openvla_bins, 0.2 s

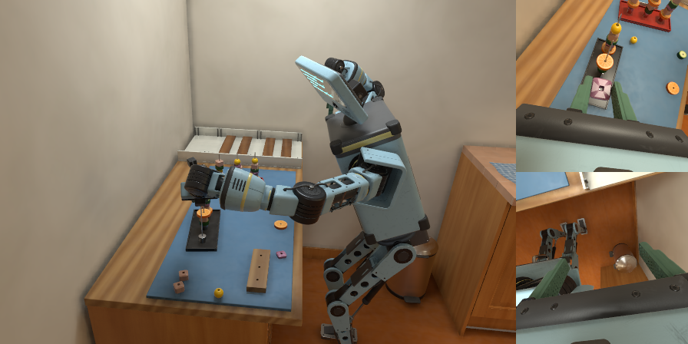R 347 -303 1895, -3 89 45, 9 -44 89, 110. L -192 88 1289, -13 31 94, 99 -4 15, 31. Base. Camera 1761, 2 -89 -45

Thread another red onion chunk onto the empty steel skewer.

128 128 128 128 128 128 255 128 127 131 128 128 128 65 128 128 128
